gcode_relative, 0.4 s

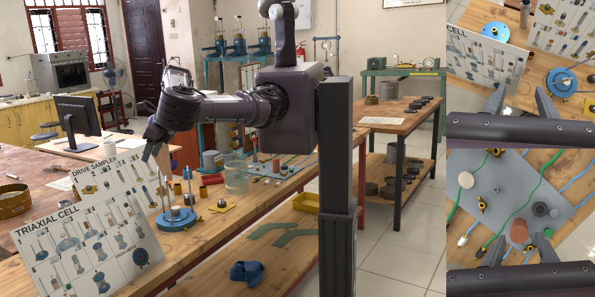R 281 -625 117, 3 -6 -100, -87 -49 0, 50. L 456 244 375, 50 0 -87, 0 -100 0, 50. Base. Camera -287 1324 759, 39 -88 -28, -92 -38 -8

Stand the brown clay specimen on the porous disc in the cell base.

T1 G91 G1 X1.2 Y-0.4 Z-31.7 A-0.2 B-0.3 C0.5 S49.7
T2 G91 G1 X0.3 Y0.1 Z-0.1
